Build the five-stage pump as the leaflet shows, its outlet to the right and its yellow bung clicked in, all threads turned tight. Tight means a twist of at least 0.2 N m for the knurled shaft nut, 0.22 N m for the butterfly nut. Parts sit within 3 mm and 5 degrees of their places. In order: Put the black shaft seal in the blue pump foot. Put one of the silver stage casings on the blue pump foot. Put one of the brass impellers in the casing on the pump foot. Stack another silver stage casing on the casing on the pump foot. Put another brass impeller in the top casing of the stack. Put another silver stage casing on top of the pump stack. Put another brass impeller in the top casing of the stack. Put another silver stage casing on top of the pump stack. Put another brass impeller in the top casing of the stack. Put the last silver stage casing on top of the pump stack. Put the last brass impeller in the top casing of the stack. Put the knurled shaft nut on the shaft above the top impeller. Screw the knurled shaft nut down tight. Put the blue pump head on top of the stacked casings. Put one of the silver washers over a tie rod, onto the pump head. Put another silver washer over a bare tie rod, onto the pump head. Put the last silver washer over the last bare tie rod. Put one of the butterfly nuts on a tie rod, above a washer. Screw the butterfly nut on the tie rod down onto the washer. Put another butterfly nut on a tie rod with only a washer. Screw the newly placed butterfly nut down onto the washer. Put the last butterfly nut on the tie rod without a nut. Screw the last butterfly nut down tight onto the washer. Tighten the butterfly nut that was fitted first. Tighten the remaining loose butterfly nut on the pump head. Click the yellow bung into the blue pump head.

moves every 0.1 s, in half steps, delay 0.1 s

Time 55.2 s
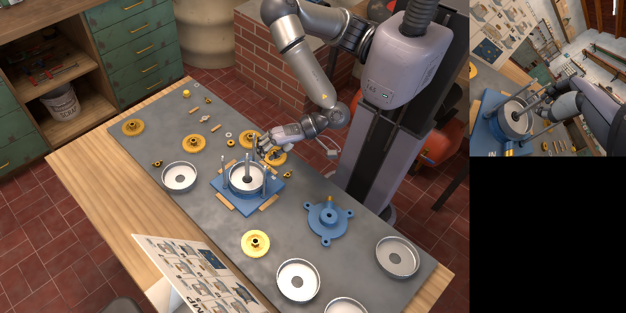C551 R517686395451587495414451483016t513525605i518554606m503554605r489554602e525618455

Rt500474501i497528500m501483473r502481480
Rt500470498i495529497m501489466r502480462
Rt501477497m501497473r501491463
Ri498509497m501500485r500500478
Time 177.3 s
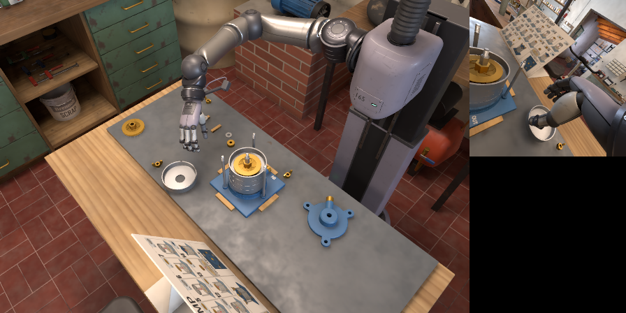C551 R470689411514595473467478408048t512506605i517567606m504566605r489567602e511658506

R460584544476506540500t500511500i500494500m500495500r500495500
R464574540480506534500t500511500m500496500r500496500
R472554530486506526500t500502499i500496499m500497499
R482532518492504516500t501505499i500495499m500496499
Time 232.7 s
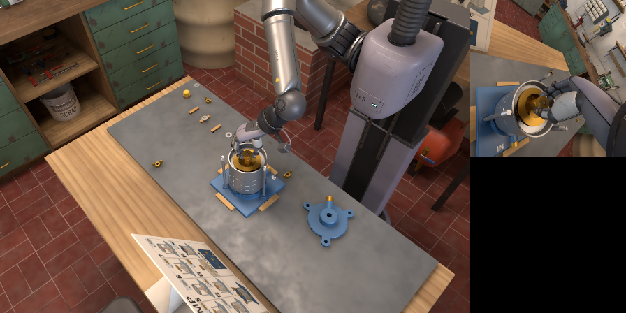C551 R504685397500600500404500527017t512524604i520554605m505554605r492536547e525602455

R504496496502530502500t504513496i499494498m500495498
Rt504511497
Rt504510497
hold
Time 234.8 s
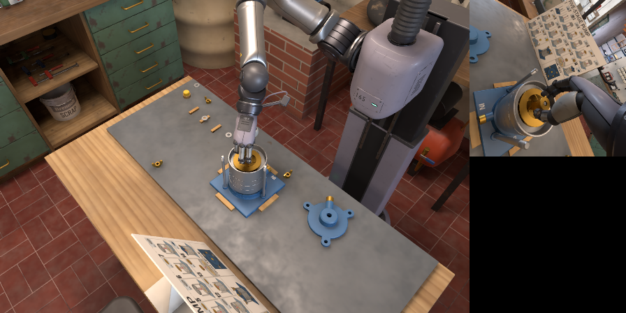C551 R504685397500600501477501403026t512520604i520558605m505559606r492534555e513617489

R500498498500376500500
R502498498500366498500
R502498498498358498500e470546424
R504498496498356496500
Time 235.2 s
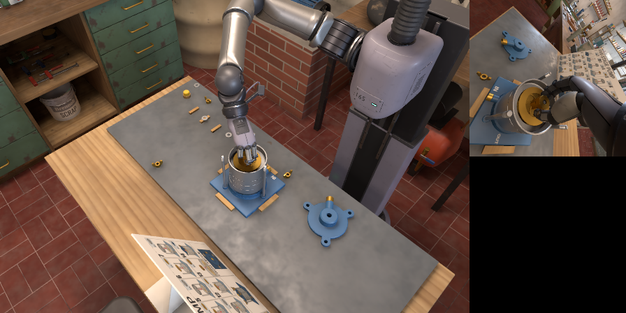C551 R503685397498600503540503408026t512520604i520558605m505559606r492534555e507628487

R504496496498354496500
R504496496498372496500
R504496498498412498500
R504498498498452498500
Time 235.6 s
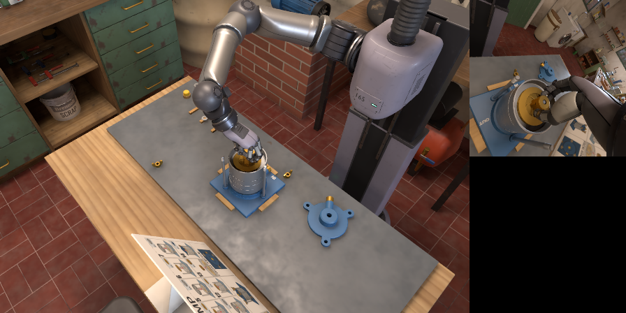C551 R503685397499600501592501462026t512520604i520558605m505559606r492534555e504633471

hold
hold
hold
hold
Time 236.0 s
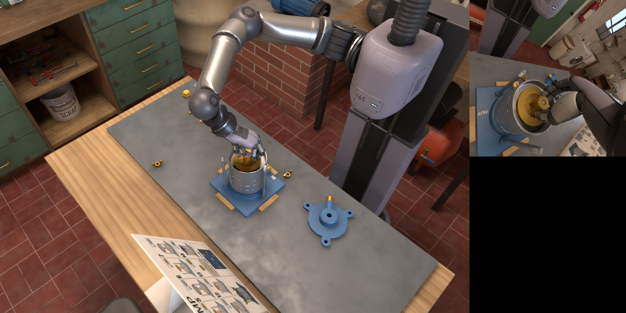C551 R503685396500600500598500482026t512520604i520558605m505559606r492534555e504633466

R504500500502502502500t500504500i499495500m500494499
R504500502502504500500
Rt500504500m500495500
R502498502500510500500i500499500m500500499
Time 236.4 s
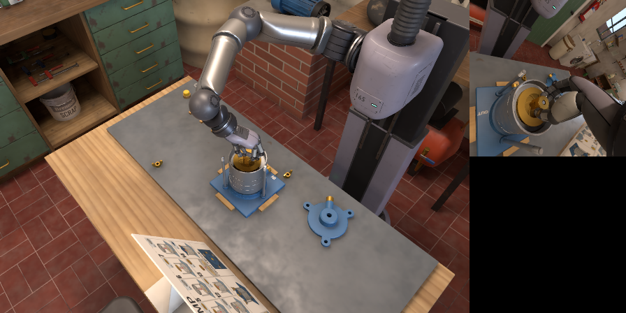C551 R503685396500600501598500481020t512522604i520555605m505554605r492534555e504633467

R502498502500546502500t501509498i500497499m500498499r500500498
R502498502500586502500t502515496i499493498m500495498e500500578
R502498502500620502500t503515495m500493497r500500497
R504498502498636500500t503516495i499491497m499491497
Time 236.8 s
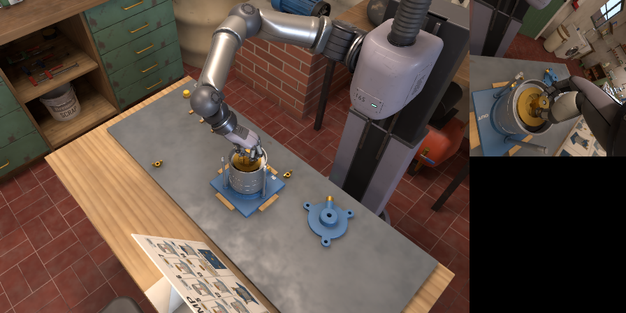C551 R503685397499600501593501463018t511524604i520555605m505555605r492534554e504633471

R504498502498642500500i499490497r500500498
R506498500496642500500t504514496r500500498
R506496500496632500500r500500498
R506496500496622500500
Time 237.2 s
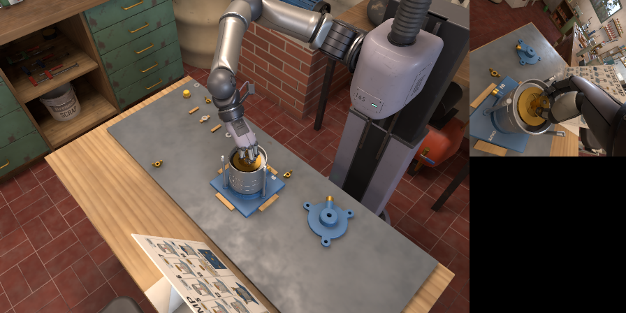C551 R503685397499600502542503410016t511525604i520555605m505554605r492534551e507629487

R506496500496614500500t503515495r500500498
R506496500496608500500
R506498500498606502500e548406458
R506498500498610502500r500501498e530440452
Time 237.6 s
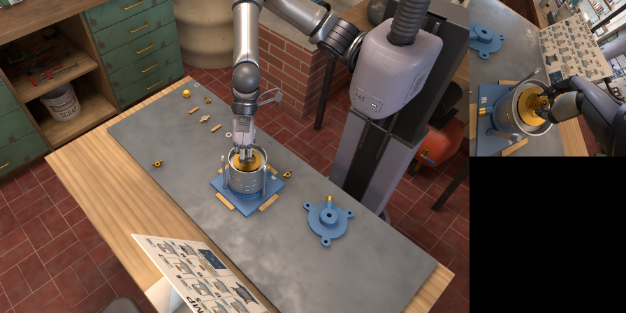C551 R503685397500600502479502402017t511525604i520554605m504553605r492534549e514615489

R506498498498622502500
R504496498498634504500e524456410
R504496498498642504500
R506496496500644506500t505515495r500501500
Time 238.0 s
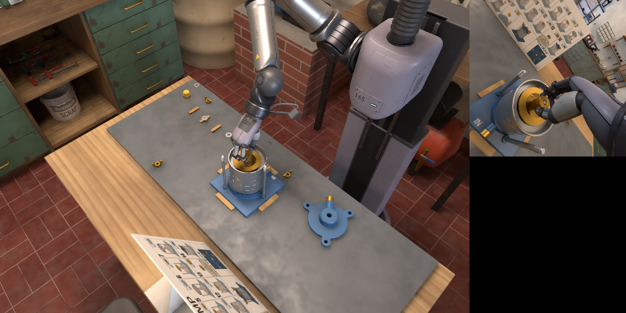C551 R504685397501600501425502433016t511525604i520555605m504554605r492535547e519606479

R504496496500644506500
R504496496500644504500
R504496496500644504500
R504496496500616504500
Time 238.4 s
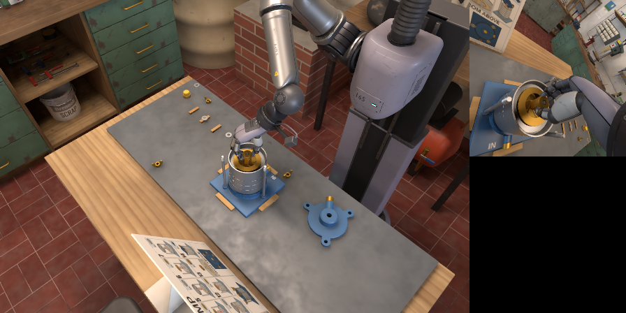C551 R504685397501600500401501515017t512524604i520554605m504553605r492536547e526601455

R506496496500574504500
R504496496500536502500
hold
hold
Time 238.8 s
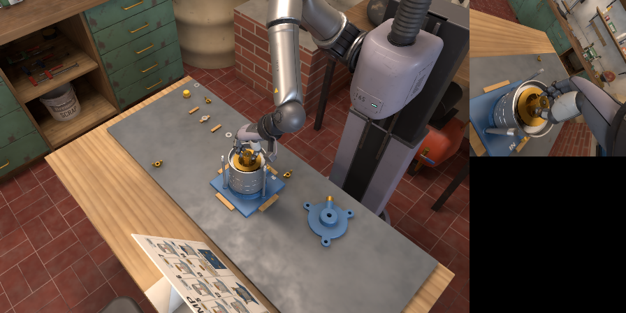C551 R504685397500600500415500553016t512524604i520554605m504553605r492536547e528602448

hold
Rm500494497
Rt502507498i499496499m500497499
R504496496502490500500t500499500i500501500m500500501
R502496496502454500500t500498500i500501500m500501500e492494530
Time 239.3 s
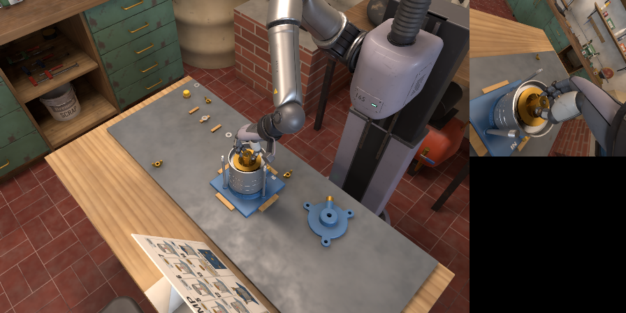C551 R504685397500600500416500554018t512524604i520555605m504554605r492536547e528602448

R502498498502412500500t500497500i500502500m500502500
R502498498500380500500i500502500m500502499e474490592
R504498500500364498500
R506500502500360498500
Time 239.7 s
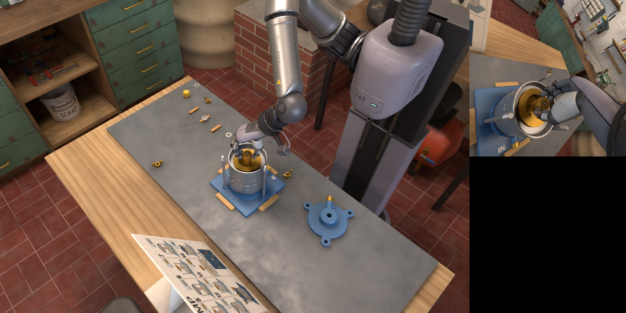C551 R504685396500600501401500512023t512521604i520558605m504556605r492536547e526600455

R504500502500358500500e460530630
R504500502500358500500m500502500r500499502
R504498500500362500500r500499504
R502498500500372500500r500499504e468556594
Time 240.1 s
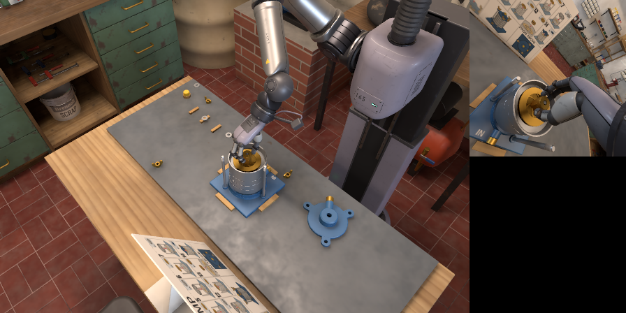C551 R504685397501600501426501432024t512521604i520558605m504558605r492535549e519605478

R502498498498382500500r500499504
R500498498498390502500m501500501r500499503e456588564
R500498498498394502500
R498498500498394500500t501499500m501500500r500500502
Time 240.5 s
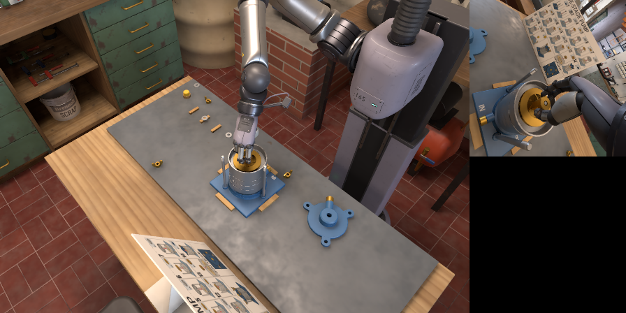C551 R504685397500600502479502402025t512521604i520558605m505559606r492534553e513617489

R498498500498388500500r500500502
R500498498500376498500
R500498498498366498500
R502498496498358498500
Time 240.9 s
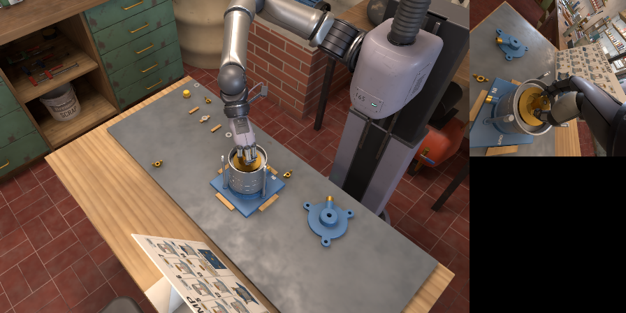C551 R503686397499600503532503405026t513520604i520558605m505558605r492534555e508626489

R504498496498356496500
R504496496498354496500e484526388
R504496496498374496500
R504498498498416496500
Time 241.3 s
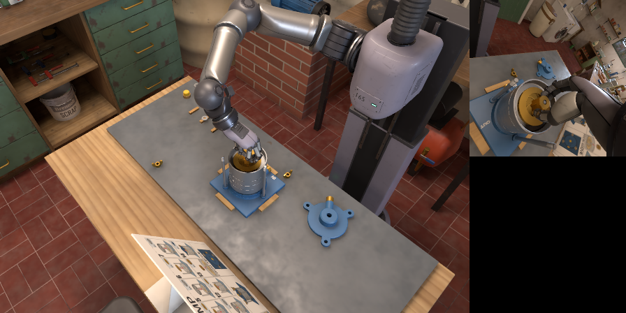C551 R503685397499600501593501463026t513520604i520558605m505559605r492534555e504633471

hold
R504498500500484500500
hold
hold
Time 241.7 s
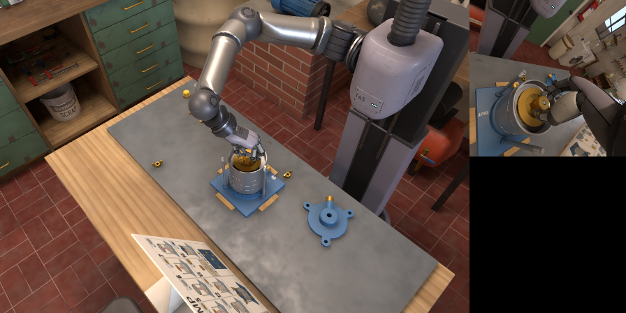C551 R503685397500600501598500481026t513520604i520558605m505559605r492534555e504634467

hold
R502498500t500504501i500495500m500495500
R502498502498502502500
Rt500504500
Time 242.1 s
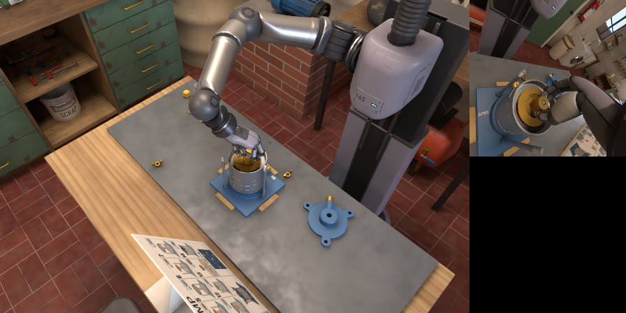C551 R503685396500600501598500481022t513521605i520556606m505556605r492534555e504634466

R502498500498510500500i499498499m500499499
R502500500500544500500t501509497i499495498m500496498r500500499
R502500500500586500500t501515495i498492497m499493497r500500497
R502498502500620502500t502516495
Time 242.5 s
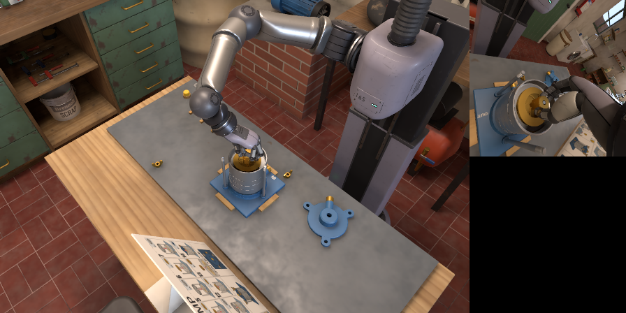C551 R503685396499600500595501470018t513524604i520554605m506555605r492534555e504633468

R504498502498636500500t502512496i499493498m500495498e516484610
R504498500498642500500i499492498m500494498r500500498
R504496500496640500500t502513496i499491498r500500498
R506496498496630500500r500500498
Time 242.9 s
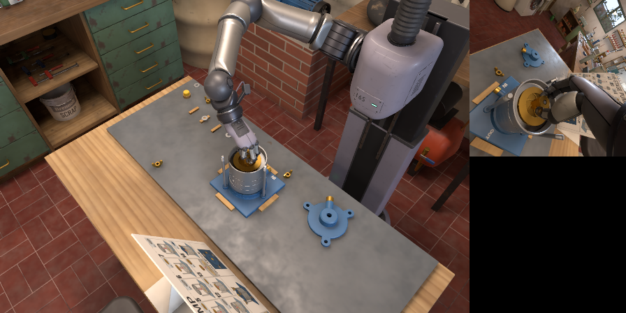C551 R503686397498600502551502414017t512525604i520555605m505554605r492534552e506630484

R506496498494620500500r500500498
R506496498496610500500r500500498e550400496
R504496500496604500500
R504496500498602498500e554400454
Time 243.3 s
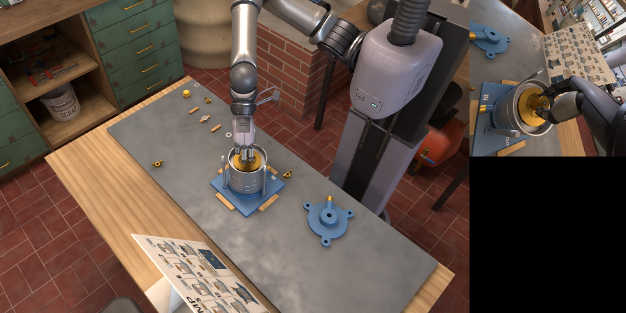C551 R504686397499600501488501401017t511525604i520554605m505554605r492534549e512619490

R504498500498606500500t504514496r500501499e536434452
R504498498498618500500e524456438
R504498498498632502500
R502496498498640504500
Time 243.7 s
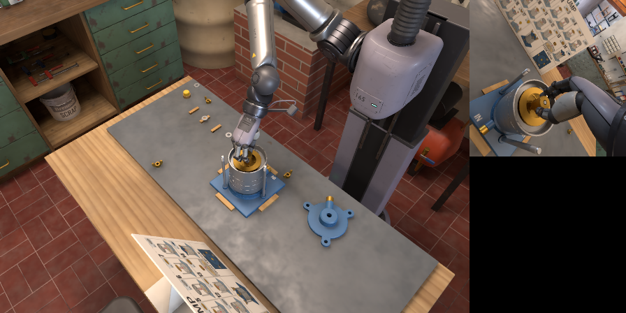C551 R504686397501600501435501424016t511525604i521554605m505554605r492535548e519607483

R504496496498644504500t504513496i498491497m500493497r500501499e534462376
R504496496500644504500e542470368
R502496496500644502500
R504496496500644502500
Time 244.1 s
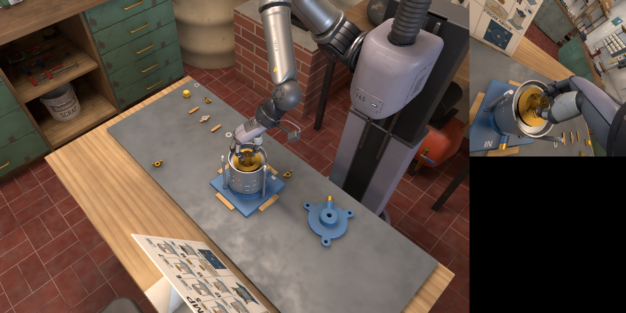C551 R504686397500600500400500500017t512524604i520553605m505553604r492536547e525600460

R504496496500626502500
R506496496502584502500t504515495i498493497m500495498r500501500
hold
hold
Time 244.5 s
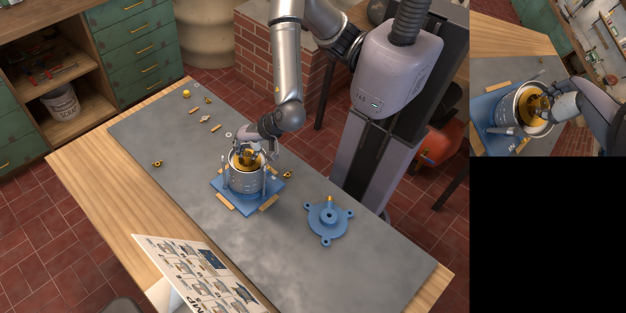C551 R504686397499600500414499550017t512524604i520553605m505554605r492536547e529600449

R504496498500506500500
hold
hold
hold
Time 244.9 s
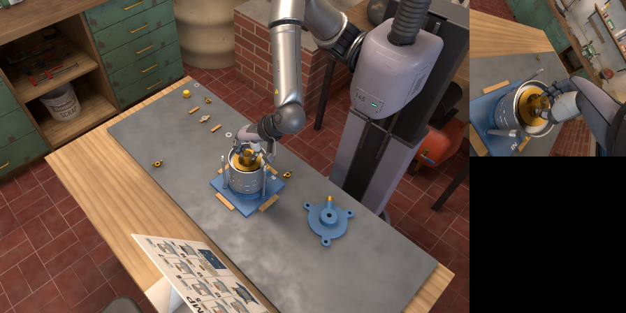C551 R504686397499600500416499554017t512525604i520554605m505554605r492537547e529601447

R502496498500498500500t502508498i499495499m500496499
R502496498500490500500t500501500i500499500m500499500e494502508
R502496498500454500500t500499500i500501500m500501500e490494532
R502498498500414500500t500498500i500502500m500502500
R502498500500380500500e480488590
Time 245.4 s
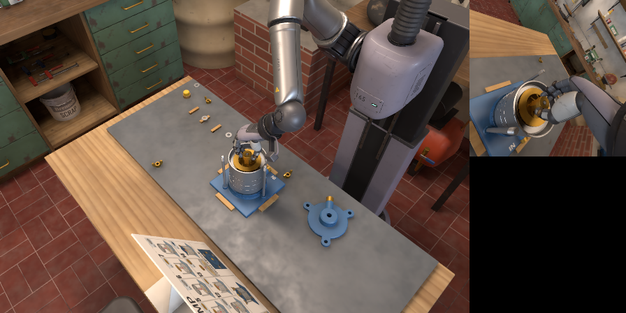C551 R504685396499600500410499544020t512523604i520556605m505556605r492537547e529601448

R504500502502366500500
R506500504502360500500e462514624
R504500504502358500500
R504500502500358500500
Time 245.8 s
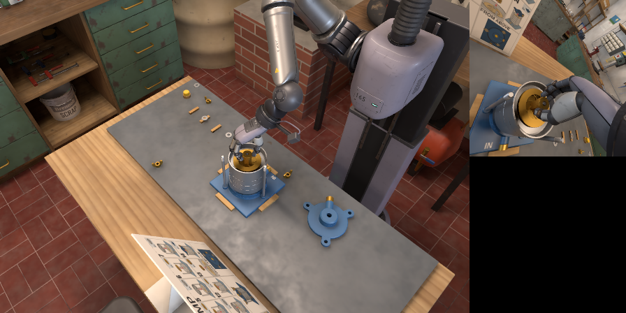C551 R504685396500600500403500474022t512522604i520557605m505556605r492537547e525599463

R504500500500362500500
R504500500500372500500m500501500r500499502e466552592
R502498498498384502500
R500498498498394502500e452588566
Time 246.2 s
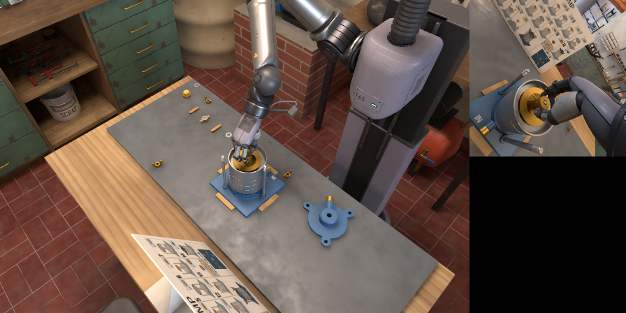C551 R504686397500600501446501416023t512522604i520557605m505558605r492536548e519605481

R498498498498396502500
R498498500498396500500
R498498500500390500500t500499500
R500498500500378500500
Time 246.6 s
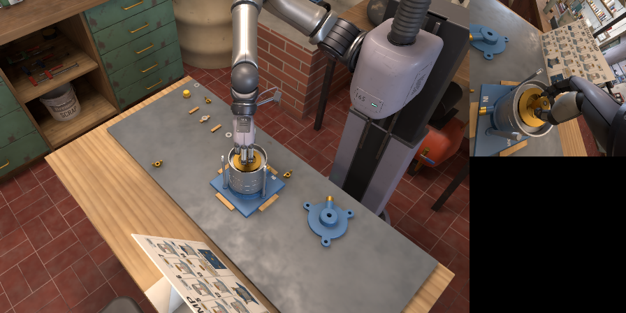C551 R504686397500600501499501400023t512522604i520557605m505558605r492536549e512619490

R502498498498366500500
R502498498498358498500r500500501
R502498496498356498500
R504496496498354498500e482526388
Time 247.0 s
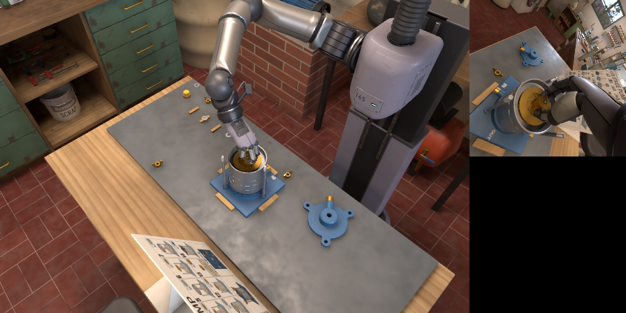C551 R503686397499600502571502430024t512521604i520558605m505558605r492536550e505631480

R504496496498370496500
R504498498498410496500
R504498498
R504498500500482500500
